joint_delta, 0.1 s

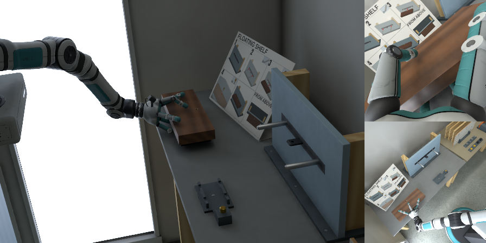R joints -52 98 48 77 -68 144, 673 413 58, 95 -26 -19, -19 1 -98, 62, tips 0 -39 147, 113 -37 129, 23 32 147, -23 32 147, -113 -37 129. Torso joints 899. Base. Camera 401 -1422 1002, 13 88 -46, 98 -19 -9

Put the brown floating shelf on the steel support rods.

R500500500499500500491t500506500i500500500m497495500r504495500l500500500 B500500500
